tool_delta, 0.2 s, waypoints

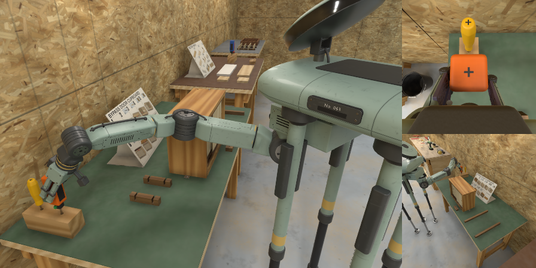R -499 565 733, -56 82 15, 28 1 96, 41. Base. Camera 731, -1 45 89, 100 2 0

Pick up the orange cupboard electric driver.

R541512433500500500479 B500500500
